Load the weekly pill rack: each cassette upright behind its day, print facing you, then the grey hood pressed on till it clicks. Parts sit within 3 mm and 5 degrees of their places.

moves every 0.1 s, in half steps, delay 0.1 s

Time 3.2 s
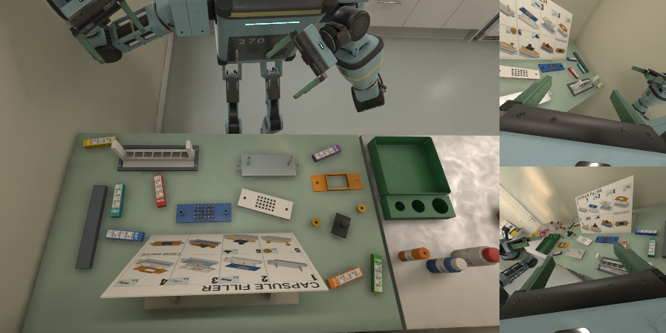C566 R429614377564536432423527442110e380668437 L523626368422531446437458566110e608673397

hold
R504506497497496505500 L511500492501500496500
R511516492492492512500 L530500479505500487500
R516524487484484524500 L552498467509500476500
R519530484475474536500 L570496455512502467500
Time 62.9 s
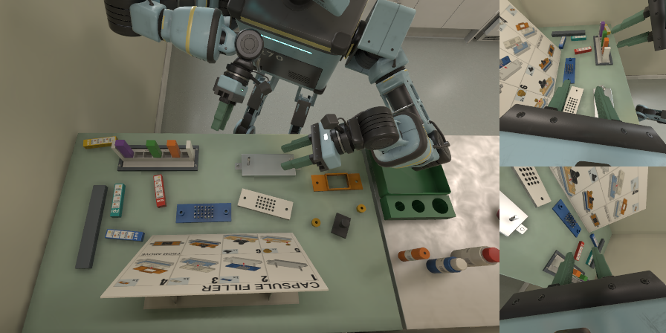C566 R474649342462562432469422446034e422609402 L516644318418558500515522596046e623657327

B549488432
B548488433
B544489439
B537491448
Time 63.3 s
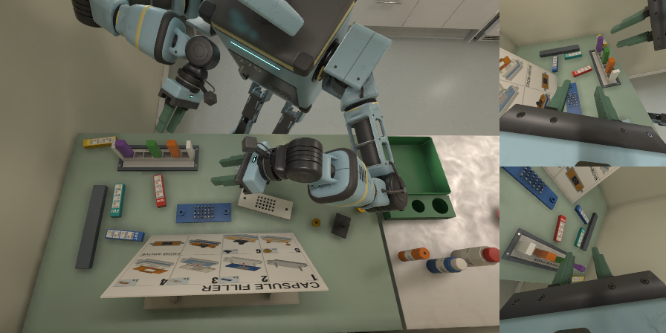C566 R444649341451562440460422452034e406609409 L480644310420558514532522592046e592657303

B528494460
B517497475
B506499490
hold
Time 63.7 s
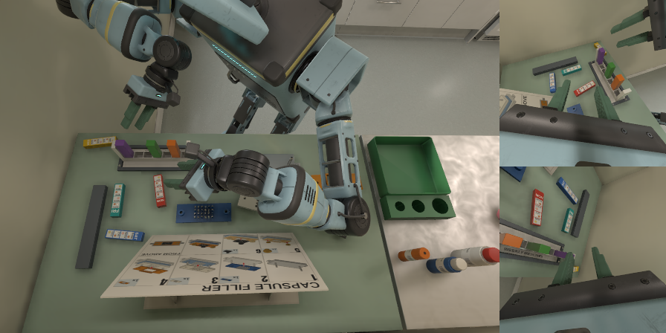C566 R426650343445563445455422457034e394609417 L459645309422558523542522588046e564657287

hold
hold
hold
hold
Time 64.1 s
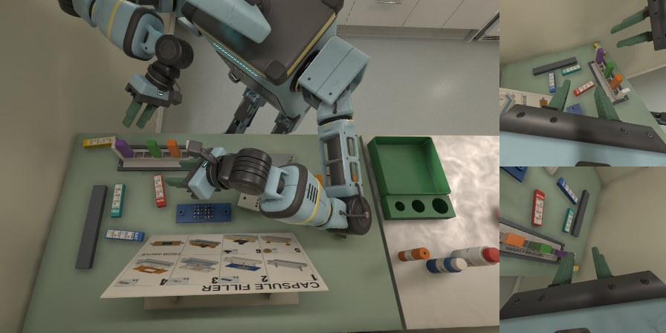C566 R427649344444562445455422457034e394609416 L460644309422558523542522588046e565657288

hold
R498498500 L500500500502498500500
R485486497501500494500 L497506496507492493500
R472470494499502484500 L495510495513482483500
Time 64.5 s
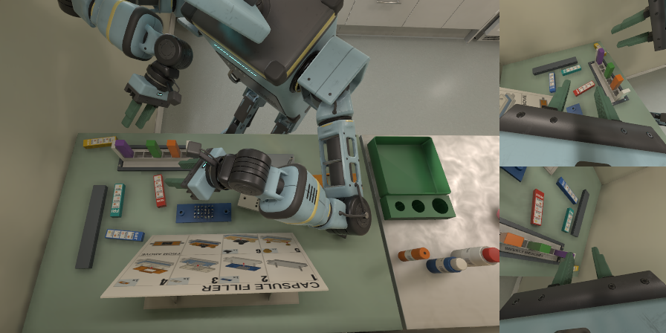C566 R426648343446563445454423456034e393609418 L460645309422559522540519590046e564656288

R456456493500506471500 L494510491519470476500
R445446491502508461500 L495508487526460468500
R440438488503510454500 L499508484528452466500
R440436488503512454506 L499506484526448466500
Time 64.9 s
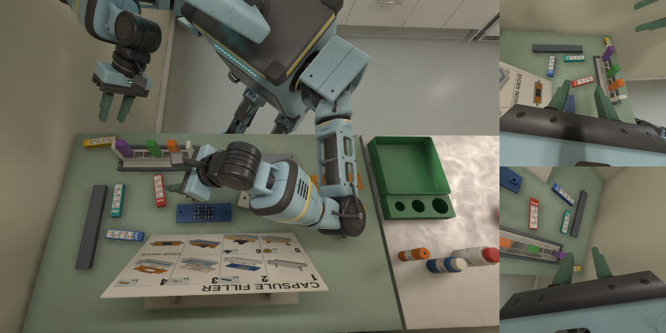C566 R416638342459575448436436459034e390609426 L459647307431571515519498598046e560653287

R442438487505512456500 L501504484524446468500
R445440489506512458500 L501504484522444469500
R451446492507512464500 L499504484521442471500
R460456494506510470500 L497506486519440474500
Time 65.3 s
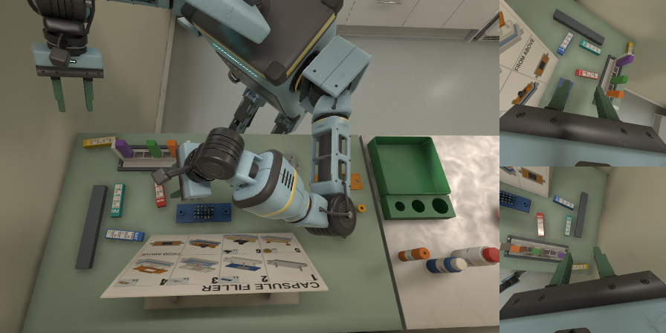C566 R402623339484588455413466464040e389608428 L459648303448586502470480593046e548645285

R472468494505506483500 L494510489515440474500e462462502
R481480496 L491514494512438477500e471442500
R491490498500502500500 L487518499508436480500e472444502
R498498500 L486526503506436480500e465444507
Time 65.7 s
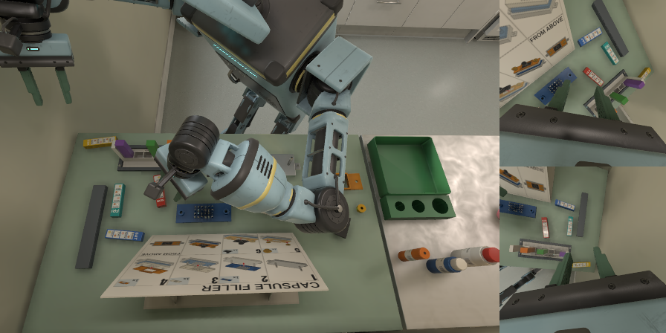C566 R398619338490590458410474466040e391606426 L457651301467594490427481566046e540635286

L479532508502436481500e458444513
L472540514501434484500e445452520
L466552523497434486500e432466526
L459562531493436487500e421472535
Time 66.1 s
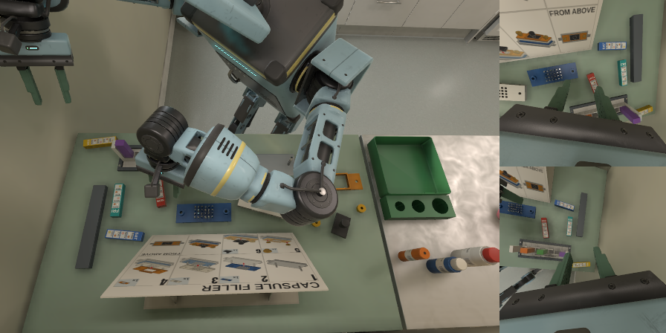C566 R398618338489590457410473466040e391606426 L451660304487597479403492523046e528624290

L453572538492436489500e411492543
L450576545490440492500e407498552
L454572544491456494500e419502552
L461558537493476497500
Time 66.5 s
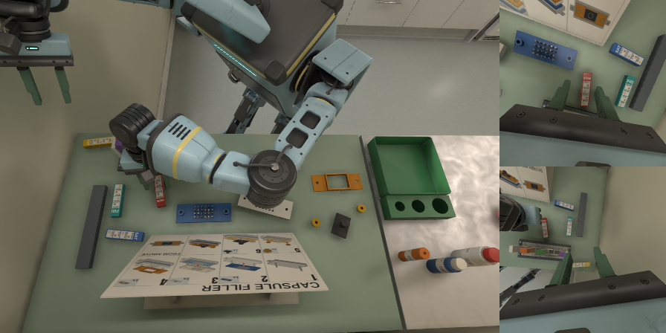C566 R398618338489590457410473466040e391606426 L441676313506595471402500481046e509623300

L473542526498490500500
L483526518
L491512508
L496504503
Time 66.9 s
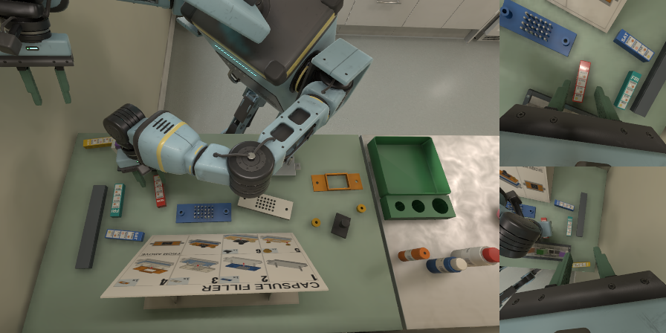C566 R398618338489590457410473466040e391606426 L436683317508595470403500476046e504626304

hold
hold
hold
L500522502
L501542504500498500500
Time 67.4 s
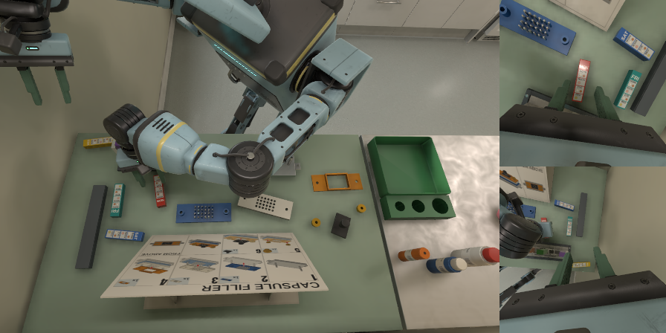C566 R398618338489590457410473466040e391606426 L436683317507595470403500477046e503626304

L501554504
L500552500
L502546498
L501536496500500500475
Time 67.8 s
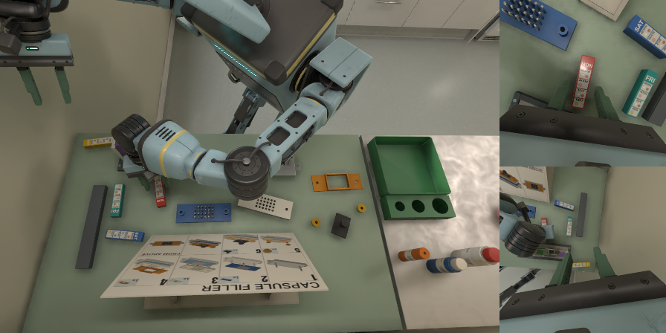C566 R398618338489590457410473466040e391606426 L436696318508595470403500476046e503633304

L501526496
L500516498
hold
hold
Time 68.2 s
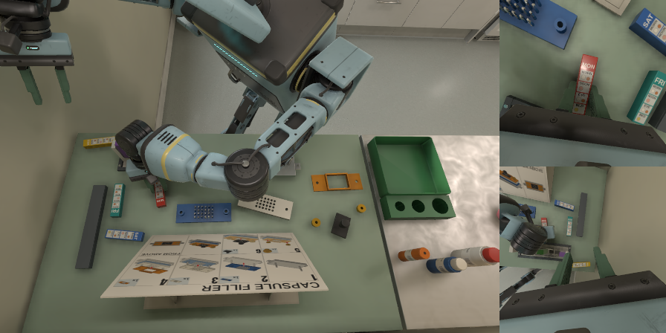C566 R398618338489590457410473466040e391606426 L436699317508595470403500476025e503635304

L500510500500500500495
R500502498500500498500
R511504496502502489500
R525506493504506479500
R538510488505510464500
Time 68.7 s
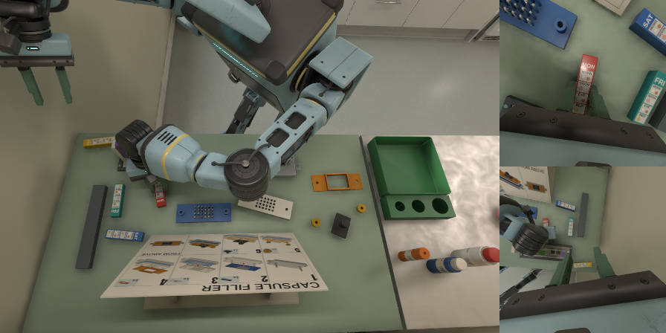C566 R399619338492590458409476467040e391606426 L436699317508595470403500475025e503635304

R549510488508514451500 L500506500
R554508487513516446500 L500486500
R554510487516516448500 L500462500500502502500
R553510489518514449500 L498444500501512506500
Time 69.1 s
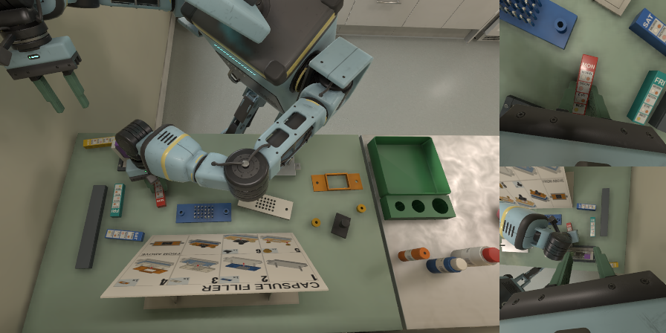C566 R411621335523591465404515478040e393610418 L436697317507595470403500476025e503633304

R549510492520514451500 L496442503502526510500
R540510494520512457500 L495444503499540516500
R529514494517508466500 L491448506497552523500
R520512496512506479500e502510491 L492450510495558526500
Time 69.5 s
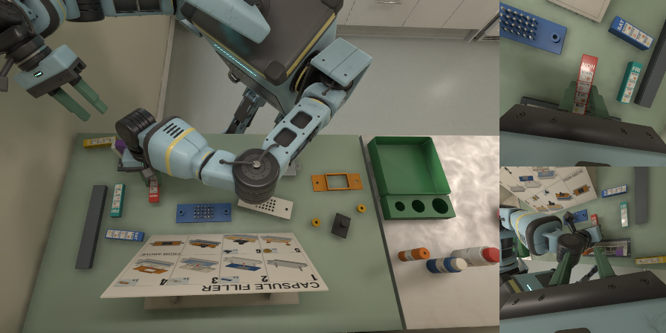C566 R419623333548584473412547490040e394614414 L436686318494595470400492494025e508628300

R514508497506502489500 L492450512491558526500
R506504499 L495450513487556527500e554480473
L495450515483556528500e556480474
L495450517479554529500
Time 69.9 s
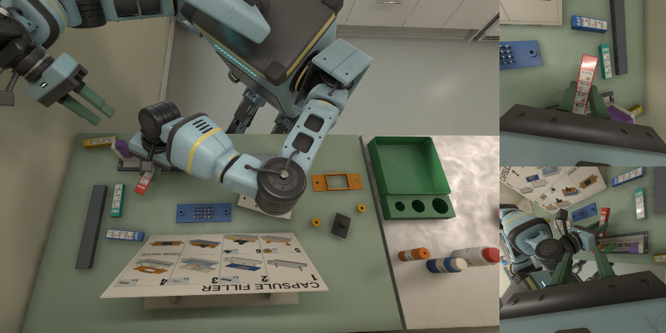C566 R423624333556580477418557495040e394616413 L434674320463589473411474537025e520624294

L496450519477552529500
L496450519474550530500
L498450519470548531500
L498450521468544533500
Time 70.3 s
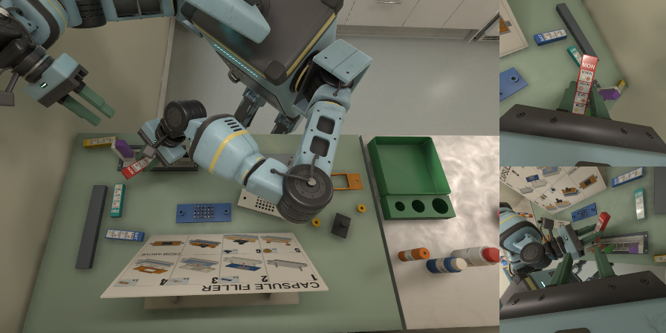C566 R423625333556580477418557495040e394616413 L433663324434573479441467574025e531622289

L500450520466542534500e543502489
L500450520462538532500e539500490
L500448520462534534500e535508491
L499454516466528532500e529514492
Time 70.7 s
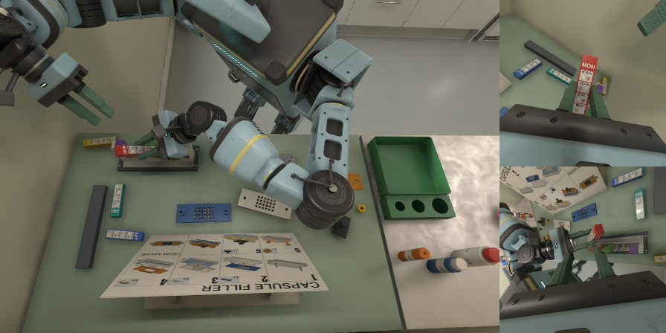C566 R423624333556580477418556495040e394616413 L433652329414549488475480595025e540622287

L500462512470522525500e522508496
L500468510481512516500e512498498
L502480508491506508500
L501490504
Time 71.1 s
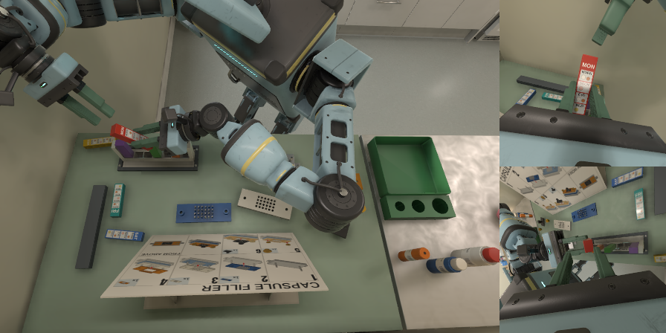C566 R423624332556580477418556495040e394616413 L433643332405530494494499600025e545624286

hold
L500498500
hold
L500500500
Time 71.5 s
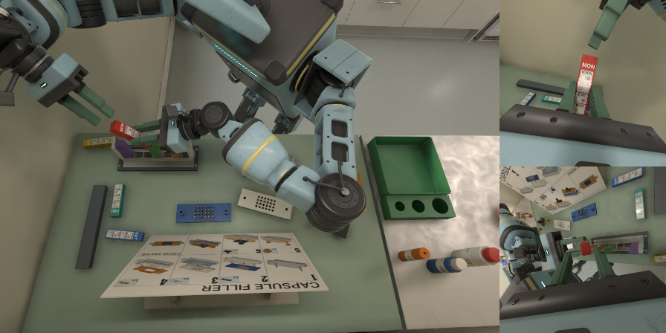C566 R422625333556580477418556495040e394616413 L433642332404529495495500600025e545623286

hold
hold
R507518503500502498500
R513536503497502496500
R516540499
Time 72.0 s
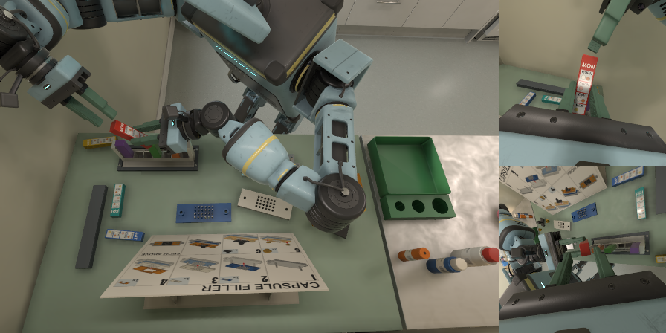C566 R424629333557579476418557495040e393619414 L433642332404529495495500600025e545623286

R517532494
R517522492
R511512496
R504506497500500498500
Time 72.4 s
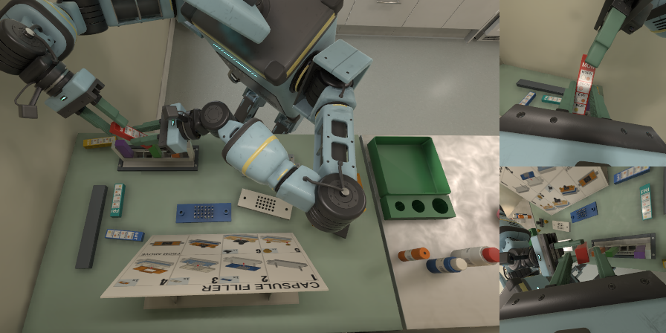C566 R427634332557579476418558495040e392622414 L433642332404529495495500600025e545623286

hold
hold
R500498500500500500475
hold
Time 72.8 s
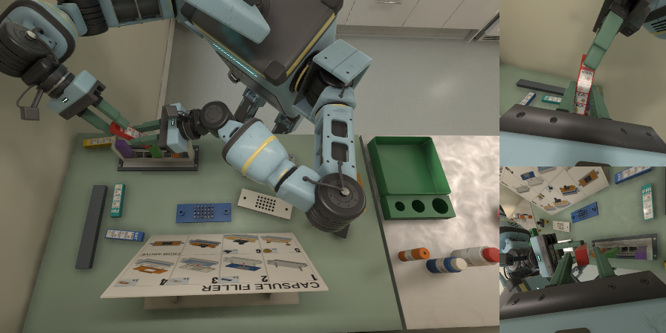C566 R427634332557578476419558495032e392623414 L433642332404529495495500600025e545623286

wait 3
R500500500500500500495
hold
hold
L500500500500500500521
hold
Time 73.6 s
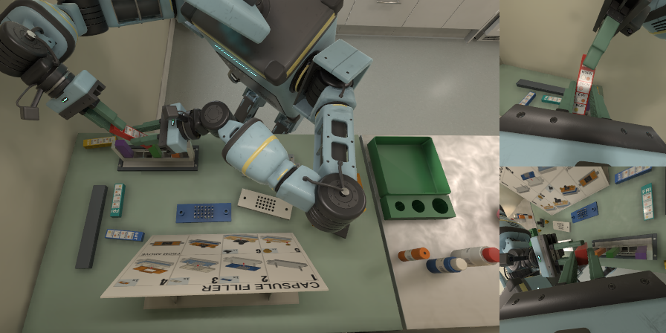C566 R427634332557578476419558495019e392623414 L433642332404529495495500600025e545623286

hold
hold
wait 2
L513496501
L535490501
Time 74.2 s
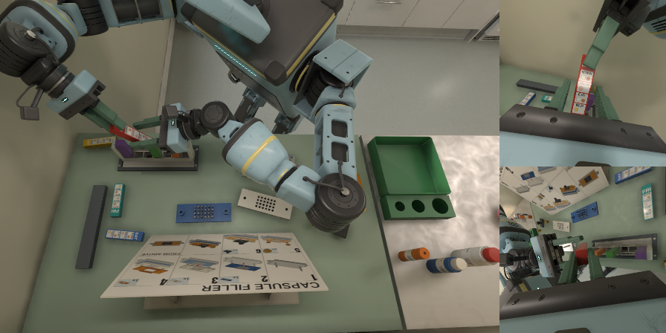C566 R427634332557578476419558495019e392623414 L433642332404529495495500600046e546623286

R503496505496496503500 L551488502499500496500
R505490515493486507500 L558494502497498486500
R511486524489472515500 L547514492494498471500e533444510
R518490529482458522500 L523540473489498455500
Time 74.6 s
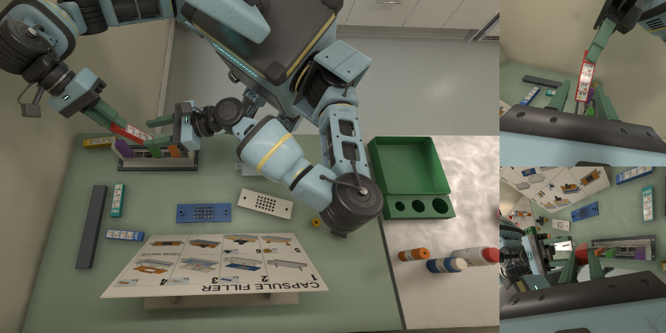C566 R428633333557579476418556490019e392622415 L443640333406533494494501600046e553620285

R528500529479448527500 L498562449487498448500
R538510527479442527500 L474578432489500447500
R546516523479440525500 L459582421492500451500
R552524522481440524500 L450578416493500455500e431492512
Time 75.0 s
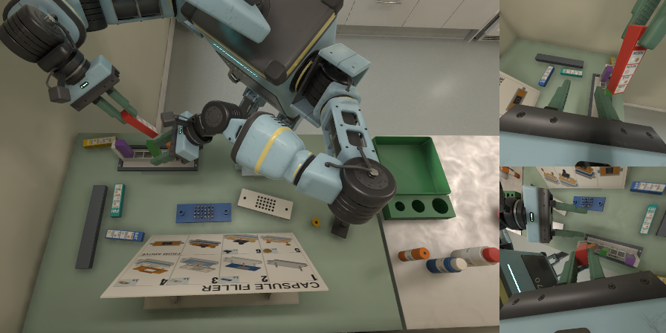C566 R435633340547587484422533446019e393621413 L442655320426567489496512599046e548609288

R553530520483440524500 L446574417493502458500e422498516
R553532518484438522500 L442570418494502462500
R548534515488440519500 L441564420495502466500
R539532512489444517500 L441556424496502470500
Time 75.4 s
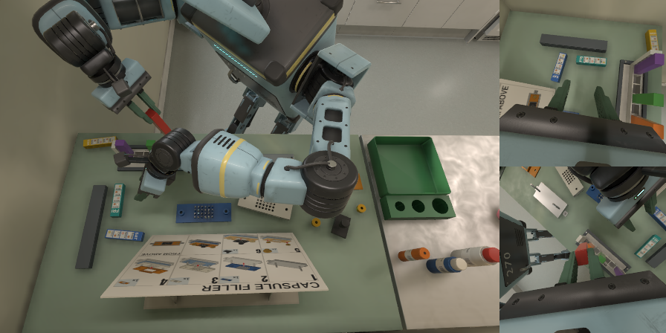C566 R447639344537592492452511413019e395623408 L430670302449585487502516599046e530612292

R531530510491448514500e512504481 L445548432496502472500
R524526507494454511500e513496483 L449538439496500478500
R517522505496460509500e510490488 L457530450497500484500
R511518504495468507500e505488495 L470522465
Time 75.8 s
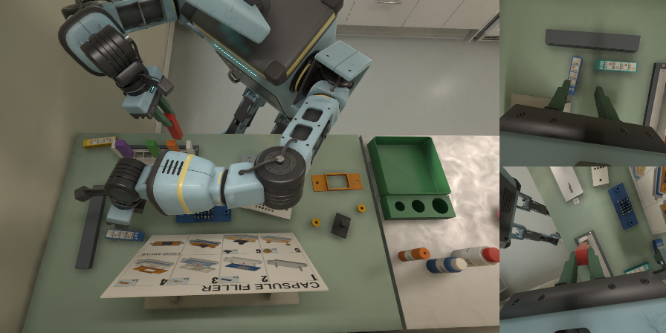C566 R453646346530596498487502401019e398623405 L418680288466593486507517598046e512619299

R505512503497478507500e504492497 L484512481500500498500
R502506502499486504500e504494497 L492496491
R502510500
R500506500500498500500
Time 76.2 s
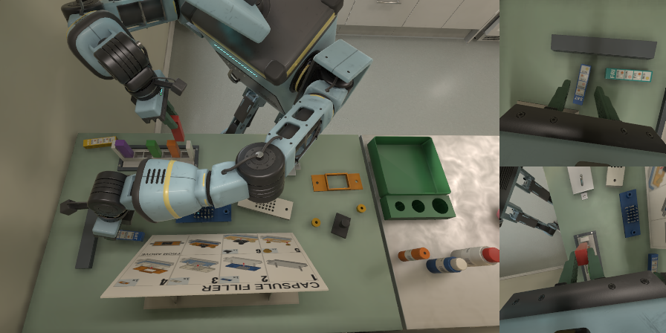C566 R454649347526597501503500400019e399622404 L415682284468594486507517598046e509621301

L500500498
hold
hold
hold
R497514495500502498500
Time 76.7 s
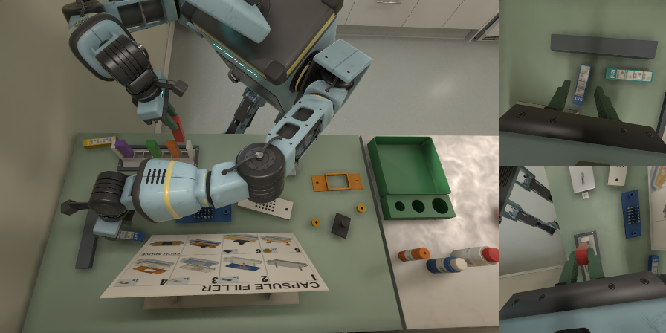C566 R454649347526597501503500400019e399622404 L415682284468594486507517598046e509621301

R494532489502504498500
R494552493
R499566496
R500570500
